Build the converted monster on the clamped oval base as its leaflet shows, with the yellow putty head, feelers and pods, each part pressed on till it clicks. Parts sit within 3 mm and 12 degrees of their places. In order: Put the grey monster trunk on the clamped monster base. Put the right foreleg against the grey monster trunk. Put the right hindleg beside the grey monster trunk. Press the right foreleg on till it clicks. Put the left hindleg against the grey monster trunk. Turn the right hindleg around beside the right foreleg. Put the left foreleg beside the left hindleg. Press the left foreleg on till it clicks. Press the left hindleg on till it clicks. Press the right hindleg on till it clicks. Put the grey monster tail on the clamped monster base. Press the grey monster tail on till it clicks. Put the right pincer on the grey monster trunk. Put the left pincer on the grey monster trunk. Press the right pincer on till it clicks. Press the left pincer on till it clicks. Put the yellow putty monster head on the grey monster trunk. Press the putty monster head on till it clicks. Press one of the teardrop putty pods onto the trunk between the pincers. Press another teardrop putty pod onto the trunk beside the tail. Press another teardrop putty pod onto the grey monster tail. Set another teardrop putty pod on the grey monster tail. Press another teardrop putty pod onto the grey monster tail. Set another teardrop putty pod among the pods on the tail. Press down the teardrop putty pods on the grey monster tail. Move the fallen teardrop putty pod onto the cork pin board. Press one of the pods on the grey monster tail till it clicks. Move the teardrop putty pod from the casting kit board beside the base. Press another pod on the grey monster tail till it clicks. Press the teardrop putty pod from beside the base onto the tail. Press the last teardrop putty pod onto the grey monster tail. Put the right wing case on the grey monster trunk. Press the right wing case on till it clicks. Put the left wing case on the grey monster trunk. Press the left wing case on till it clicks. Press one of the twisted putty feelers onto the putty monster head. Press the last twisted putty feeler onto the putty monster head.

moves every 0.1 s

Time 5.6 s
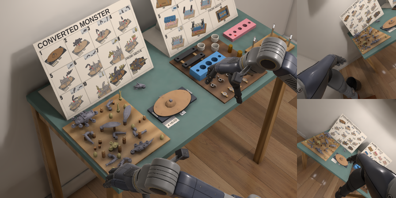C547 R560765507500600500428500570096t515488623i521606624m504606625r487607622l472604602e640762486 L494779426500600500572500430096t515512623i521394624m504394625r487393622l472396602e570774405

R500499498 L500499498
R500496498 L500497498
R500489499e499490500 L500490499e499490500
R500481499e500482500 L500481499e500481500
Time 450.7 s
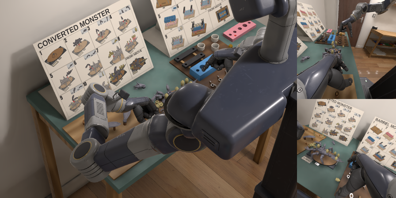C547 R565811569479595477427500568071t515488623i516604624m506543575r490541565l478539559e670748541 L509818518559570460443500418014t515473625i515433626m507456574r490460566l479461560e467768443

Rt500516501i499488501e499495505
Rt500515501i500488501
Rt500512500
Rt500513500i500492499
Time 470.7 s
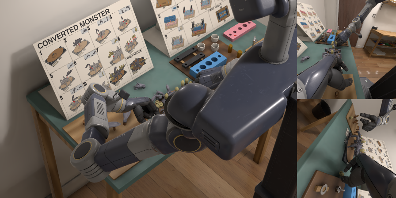C547 R555832574475581553410500457005t514531625i516558625m506544574r490540566l479539559e652742566 L509818518559570460443500418014t515473625i515433626m507456574r490460566l479461560e467768443

Rt506508498
Rt506509498
Rt507510498
R498503499t507511498
Rt504508498i500496500
R498501499t502506499
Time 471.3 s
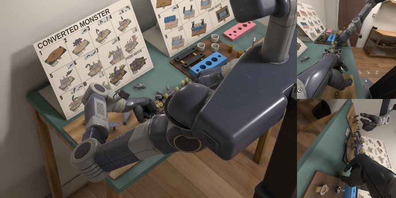C547 R555832574475581553410501457004t514531625i516558625m506544574r490540566l479539559e651742566 L509818518559570460443500418014t515473625i515433626m507456574r490460566l479461560e467768443

R498499499t502505499i501495500
R498496499t501502500i501495500
R500495499499500501500t501505499i500497499r500500499
R502496499499500502500t501508497i501494497m500500497r500500497l500500498
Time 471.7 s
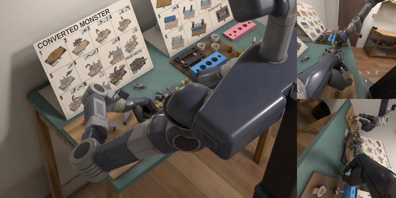C547 R554831574475582552410500457000t515536625i517552626m506544574r490540566l479539559e651742566 L509818518559570460443500418014t515473625i515433626m507456574r490460566l479461560e467768443

R503497500499501503500t501510497i501492497l500500497
R503498500499501503500t501510498i501494498m500500497r500500497
R502498500499501502500m500500497r500500497l501500497
R502499501499502502500m500500497r500500497
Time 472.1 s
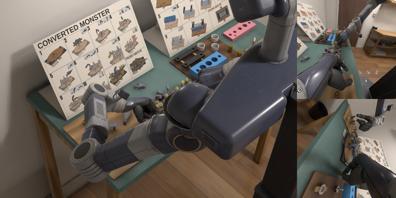C547 R555830574472582551410496458000t515538624i517548625m506544571r490540563l479539557e655744563 L509818518559570460443500418014t515473625i515433626m507456574r490460566l479461560e467768443

R502499501499502503500t500507499i500498500m500500497l500501498
R503498500499501503500m500500499r500501500l500501500
R503498500499501502500m500500501l500500501
Rt501506498m500500501l500500501
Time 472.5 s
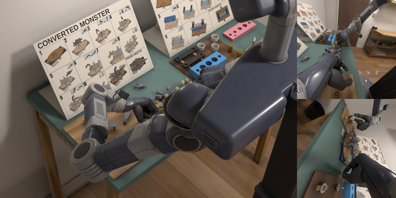C547 R556830575470581550409491460000t514541625i516552626m506544568r490541561l479540555e658746558 L509818518559570460443500418014t515473625i515433626m507456574r490460566l479461560e467768443

Rt501505498i501495498
hold
Rm500500499r499500499
hold
Rt501504499r500500499
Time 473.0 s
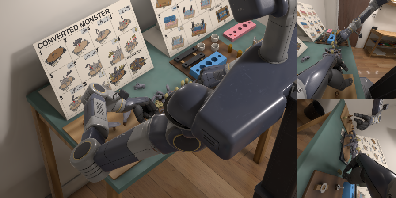C547 R556830575471581550409491460000t515541624i517552626m506544568r490541561l478540555e658746558 L509818518559570460443500418014t515473625i515433626m507456574r490460566l479461560e467768443

Ri501495499
hold
hold
R500500499t500503498
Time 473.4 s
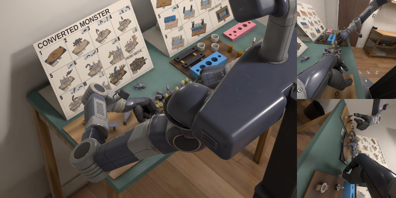C547 R556830575471581550409491460000t515541625i517552626m506544568r490541561l478540555e658746558 L509818518559570460443500418014t515473625i515433626m507456574r490460566l479461560e467768443

R500501499
R500502498
R501502498i501497499
R501502499
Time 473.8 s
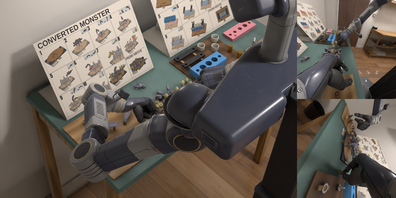C547 R556831575471581550409491460000t514540624i518551625m506544568r490541561l478540555e658747558 L509818518559570460443500418014t515473625i515433626m507456574r490460566l479461560e467768443

R500502499
hold
hold
R501501497i500499499
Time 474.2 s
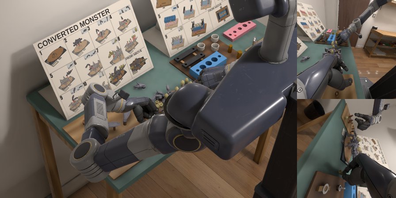C547 R556831575470581550409491460000t514539624i518550625m506544568r490541561l478540555e658748558 L509818518559570460443500418014t515473625i515433626m507456574r490460566l479461560e467768443

R502501495t500504498
R503501494m500500501
R503500493t500504499r500500501
R503500493
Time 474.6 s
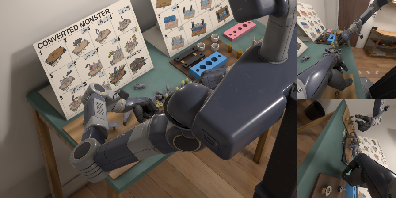C547 R557831572470581550409491460000t514538624i518549625m506544569r490541561l478540555e660748556 L509818518559570460443500418014t515473625i515433626m507456574r490460566l479461560e467768443

R502500494
R502500494i500501500
R502500494t500504498
hold
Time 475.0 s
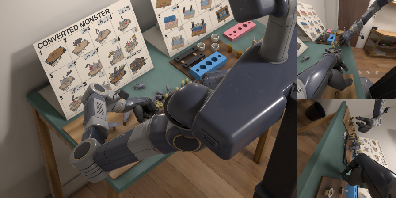C547 R557832570471581550409491460000t514538624i518549625m506544569r490541561l478540555e661748555 L509818518559570460443500418014t515473625i515433626m507456574r490460566l479461560e467768443

Rm500500501
hold
Rm500500499
Rm500500499r500500499
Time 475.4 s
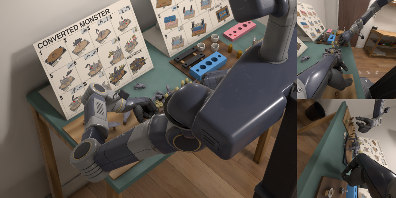C547 R557832570471581550409491460000t514538624i518549625m506544569r490541561l478540555e661749555 L509818518559570460443500418014t515473625i515433626m507456574r490460566l479461560e467768443

hold
R501499499i501501500
R501497499t500502499i500504500m500500501r500500501
R500495499t500498499i500508501m500500504r500500502l500500502
R499495501t500495500i498511501m500500505r499500504
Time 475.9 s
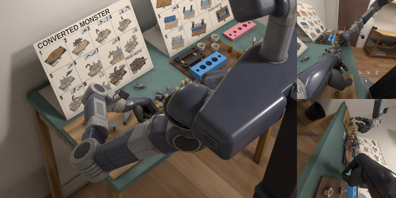C547 R557830570471581550409491460000t514538623i518550625m506544570r490541562l478540556e661747555 L509818518559570460443500418014t515473625i515433626m507456574r490460566l479461560e467768443

R498497503m500500504
R497498505501501499500t500498501i499506500r500500502l500500502
R496499505501501498500i499502500m500500501r500500502
R496500505500501498500t501501501i500499500
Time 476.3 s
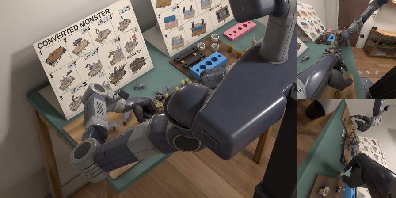C547 R556830572472581551408493461003t514534624i517560626m506544574r490541565l478540558e658746559 L509818518559570460443500418014t515473625i515433626m507456574r490460566l479461560e467768443

R497500505501501498500t501502500r500499501
R499500503l501499501
R500499500i500499500
Rt500501500
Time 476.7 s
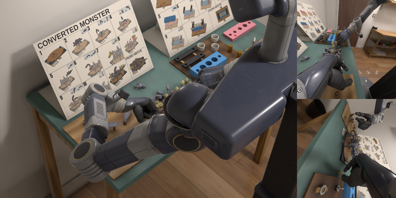C547 R555830574474582552408495462000t515536624i517558626m506544574r490540566l478539559e656744561 L509818518559570460443500418014t515473625i515433626m507456574r490460566l479461560e467768443

hold
Ri500499499
R500500499t500501500
hold
Ri499500500
hold
R500501499
R500502499
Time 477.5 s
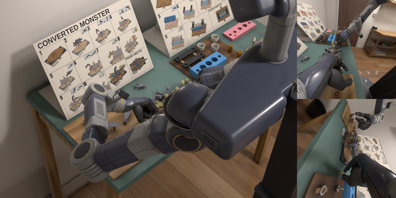C547 R555830574474582552408495462000t515537624i516557625m506544574r490540566l479539560e656745561 L509818518559570460443500418014t515473625i515433626m507456574r490460566l479461560e467768443

R501502499
R501502499
R500503499
R500503499
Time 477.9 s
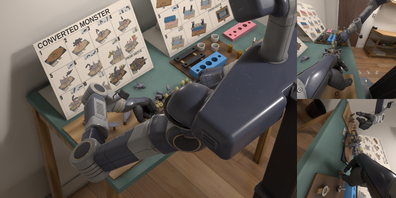C547 R555831574474582552408495462000t515537624i516557625m506544574r490540566l479539560e656746561 L509818518559570460443500418014t515473625i515433626m507456574r490460566l479461560e467768443

hold
hold
hold
R499499498t501500501
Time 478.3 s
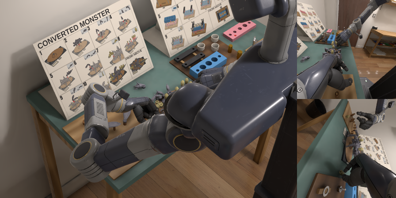C547 R555832574474582552408495462000t515537624i516557625m506544574r490540566l479539560e656746560 L509818518559570460443500418014t515473625i515433626m507456574r490460566l479461560e467768443

R498499498
R498500498
R498500498t501501500
R498500498
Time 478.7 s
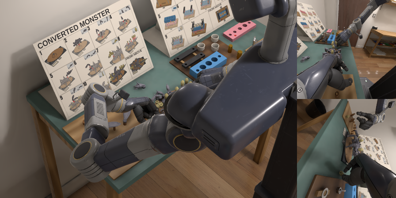C547 R555832574474582552408495462000t514536625i516557625m506544574r490540566l479539560e655746561 L509818518559570460443500418014t515473625i515433626m507456574r490460566l479461560e467768443

R497500498t502502499
hold
R499500498
hold
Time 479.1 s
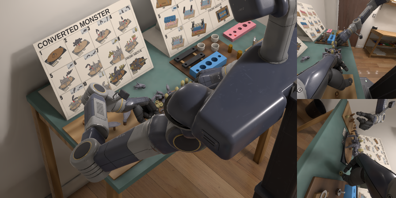C547 R554832573474582552408495462000t514538624i516557625m506544574r490540566l479539560e655747562 L509818518559570460443500418014t515473625i515433626m507456574r490460566l479461560e467768443

hold
Rt503500500
Rt503494501i500505500
R501499499t503492501i499505500
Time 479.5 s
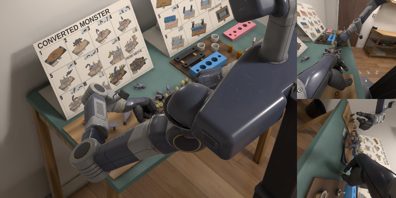C547 R554832573474582552408495462000t514538624i516557625m506544574r490540566l479539560e655747562 L509818518559570460443500418014t515473625i515433626m507456574r490460566l479461560e467768443

R501497499t503492501
R502497498501499500500t502495500
R502498497502499500500t499499500i500501500
R502499496502499500500t498501500
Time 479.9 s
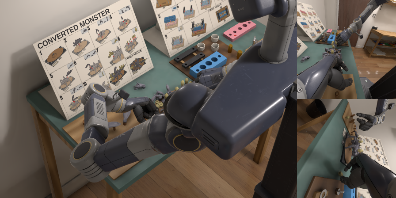C547 R554831573474581553408496461008t517529625i515561625m506544574r490540566l479539560e656746561 L509818518559570460443500418014t515473625i515433626m507456574r490460566l479461560e467768443

R501499496503498500500
R501499496503498500500
R502500496503499500500
R502500496503499500500
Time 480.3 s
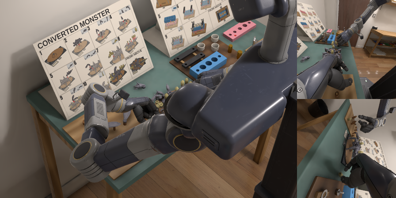C547 R555831571472579555409497459007t515531625i516562625m506544574r490540566l479539560e657747559 L509818518559570460443500418014t515473625i515433626m507456574r490460566l479461560e467768443

R502499495502498500500
R502499495502498499500
R501500496503499499500
R500500497
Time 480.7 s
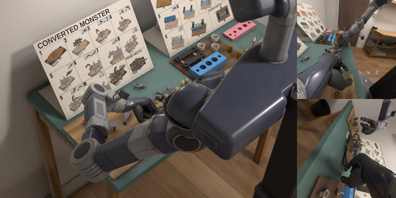C547 R555831570472577558410500456007t515531625i516562625m506544574r490540566l479539560e657748559 L509818518559570460443500418014t515473625i515433626m507456574r490460566l479461560e467768443

hold
R501501499
R502504499
R502505498
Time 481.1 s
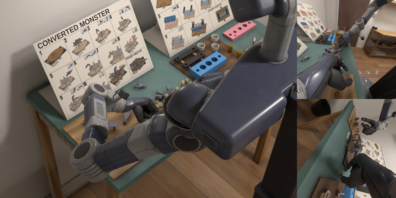C547 R556832570472577558410500456007t515531625i516562625m506544574r490540566l479539560e658749558 L509818518559570460443500418014t515473625i515433626m507456574r490460566l479461560e467768443

R501505498
R500504499
R499503501
R499502502
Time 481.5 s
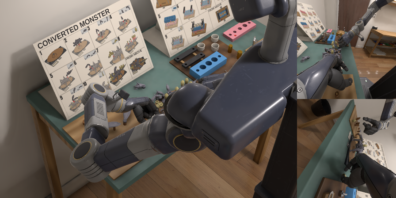C547 R556834570472577558410500457007t515531625i516562625m506544574r490540566l479539560e658751557 L509818518559570460443500418014t515473625i515433626m507456574r490460566l479461560e467768443

R499501501
R499500501
R499499502t500501499
R499499502
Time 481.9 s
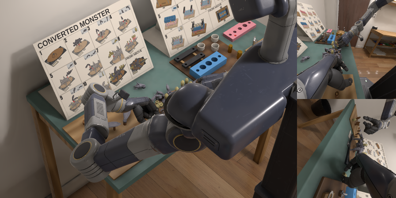C547 R555834571472577558410500456007t515531625i516562625m506544574r490540566l479539560e657751557 L509818518559570460443500418014t515473625i515433626m507456574r490460566l479461560e467768443

R500500502
R500500501
hold
hold
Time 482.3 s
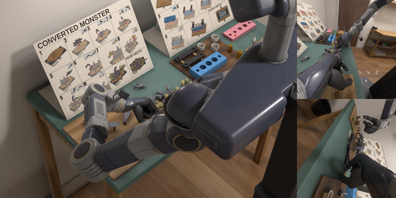C547 R555834572472577558410500456006t515532624i516562625m506544574r490540566l479539560e657751558 L509818518559570460443500418014t515473625i515433626m507456574r490460566l479461560e467768443

Rt500502500i500497500
Rt500503500i500496500
Ri500496500
Rt500503500i501495500
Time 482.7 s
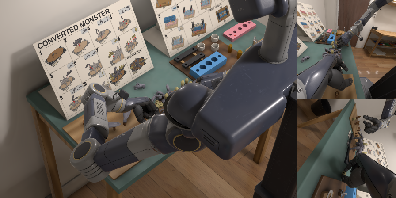C547 R555834572472577558410500456003t515534624i516559626m506544574r490540566l479539560e657751558 L509818518559570460443500418014t515473625i515433626m507456574r490460566l479461560e467768443

Rt500501500i500498499
Rm500500499r500501499l500500499
Rm500500498r500501498l500500498
hold
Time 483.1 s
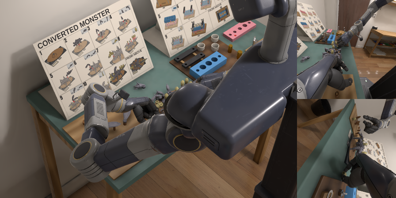C547 R555834572472577558410500456003t515533624i516558625m506544573r490541565l479539558e657751558 L509818518559570460443500418014t515473625i515433626m507456574r490460566l479461560e467768443

R501499498i500499500m500500498r500500498
R503499496
R505498493
R505498491e504498497
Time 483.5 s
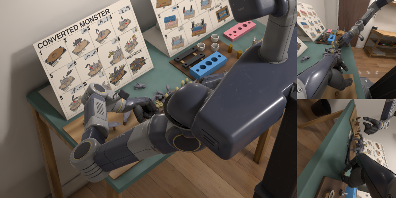C547 R556834570472577558410500457003t515533624i516558625m506544572r490540563l479539558e658751557 L509818518559570460443500418014t515473625i515433626m507456574r490460566l479461560e467768443

R505498491500500500500t500502500i500498500e502497499
R504499491497503499500e497494506
R503499492494507497500t500503499e492491513
R500498491492511497500i500497499e488494515
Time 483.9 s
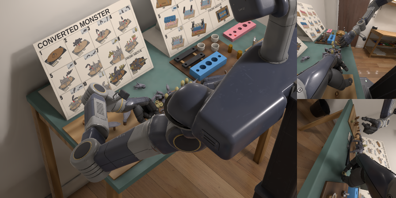C547 R558833566478581555407500463002t515534624i516558626m506544572r490540563l479539558e657748558 L509818518559570460443500418014t515473625i515433626m507456574r490460566l479461560e467768443

R500499491492515497500e488499512
R500498491492516498500e489502509
R499498491492516498500
R499498491492517499500t501503500
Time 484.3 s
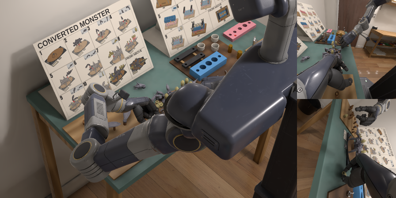C547 R558833563493588548401500486002t515534624i516558626m506544572r490540563l479539558e653749562 L509818518559570460443500418014t515473625i515433626m507456574r490460566l479461560e467768443

R498498491492517499500
R499499491492516499500
R498499491493516500500
R497499492496517501500
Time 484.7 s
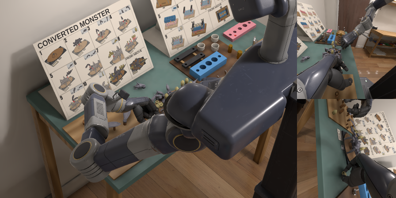C547 R558833559505592538401500512002t515534625i516558626m506544572r490540563l479539558e651755561 L509818518559570460443500418014t515473625i515433626m507456574r490460566l479461560e467768443

R497499491498516501500
R497499490500516500500
R496500490500516499500
R496500490500513500500
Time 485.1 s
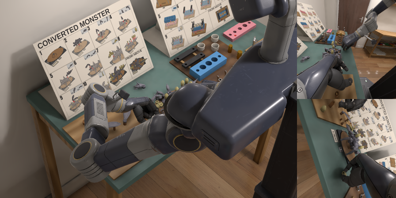C547 R556833555513593534406500535002t516534625i516558626m506544572r490540563l479539558e648768554 L509818518559570460443500418014t515473625i515433626m507456574r490460566l479461560e467768443

R496501491501509500500
R498501494
hold
R501499499500500500500
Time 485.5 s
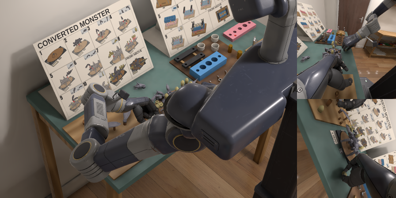C547 R555833553515593534409500540002t516534625i516558626m506544572r490540563l479539558e646773551 L509818518559570460443500418014t515473625i515433626m507456574r490460566l479461560e467768443

hold
R500500500
R500501500
hold
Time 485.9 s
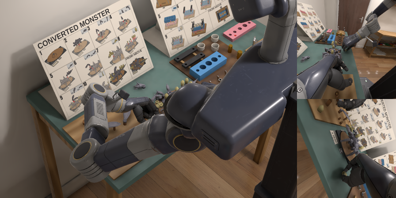C547 R555833553515593534409500540002t516534625i516558626m506544572r490540563l479539558e646773551 L509818518559570460443500418014t515473625i515433626m507456574r490460566l479461560e467768443

R501501499
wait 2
Rt500502499
Rt500501500i500499500
Rt500499500i500501500
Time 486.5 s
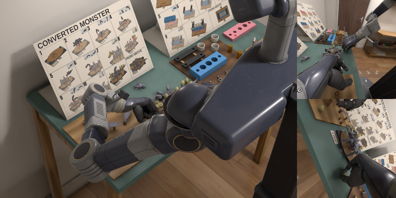C547 R555834553515593534409500540002t515534625i516558626m506544572r490540563l479539558e646773551 L509818518559570460443500418014t515473625i515433626m507456574r490460566l479461560e467768443

Rt500498500i500502500
Rt500496500i499504500
Rt500495500i499505500
Rt500494500i499507500m500500501r500500501l500500501
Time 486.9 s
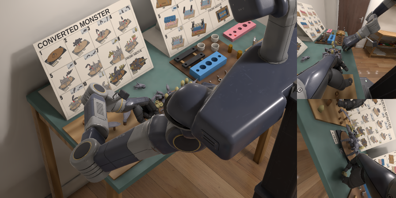C547 R555834553515593534409500540007t515530624i515561625m506544572r490540563l478539558e646773551 L509818518559570460443500418014t515473625i515433626m507456574r490460566l479461560e467768443

Ri499507500m500500502r500500502
hold
Rt501498500i500503500l501500501
Ri500499500m500500501r500500501
Rt501504499i501496499
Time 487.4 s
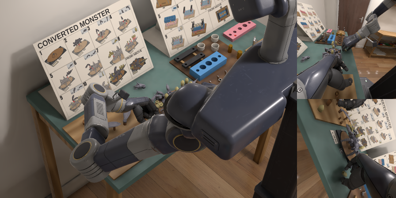C547 R555834553515593534409500540013t515527624i515567625m506544574r490540566l479539559e646773551 L509818518559570460443500418014t515473625i515433626m507456574r490460566l479461560e467768443

Rt501511498i501490498m500500498r500500498l500501499
R501498500498500501500t501516496i502486496m500500497r500500497l500500497
R501497500497500502500t501514496i502488496m500500497r500500497l501500497
R501498500495500502500t501506498i501494498m500500497r500500497l501501497
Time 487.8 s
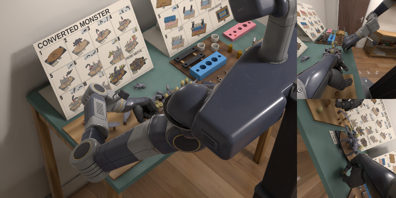C547 R555833553513594531409500540000t515537622i516557623m507544571r490540563l479539556e647772551 L509818518559570460443500418014t515473625i515433626m507456574r490460566l479461560e467768443

R501499501494500502500t500497501i499503501m500500497r500500497l501501498
R501499501493500503500t500494502i499506502m500500497l500500498
R501499501493500503500r500501499l500500499
R501499501493500503500t500496501m500500501r500501501l500500501
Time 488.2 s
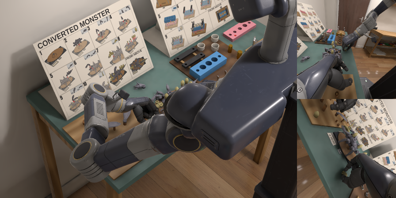C547 R556833553510597521409501540006t515532624i516563625m507544568r490541560l479540554e650769552 L509818518559570460443500418014t515473625i515433626m507456574r490460566l479461560e467768443

R501499501493500504500t499496501i499503501m500500506r500500504l500499504
R501499501493500504500r500499505l500499504
R502499501493500503500t500498500m499499504r500499503l500499504
R502500501494500503500m499500502r500500502l500500502
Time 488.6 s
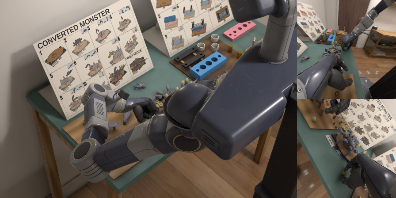C547 R556833554505599511409500540010t515529624i515565626m506543574r490540565l479539559e652764553 L509818518559570460443500418014t515473625i515433626m507456574r490460566l479461560e467768443

R501500501494500503500
R501499501493500503500
R501499500493500503500
R501499501493500503500
